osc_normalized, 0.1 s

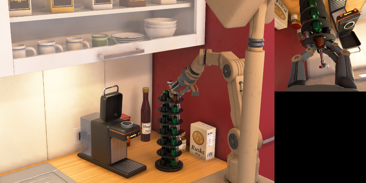R 477 -80 1238, 63 5 -78, 13 98 16, 16, tips 0 -16 122, 10 18 123, -10 11 121. Camera -816 1157 1767, 75 -60 -28, -63 -78 0

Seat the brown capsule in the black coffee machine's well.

[-0.013, 0.003, 0.031, 0.000, 0.000, 0.000, 0.98, 0.000, 0.000, 0.000, 0.000, 0.000, 0.000, 0.000, 0.000, 0.000]
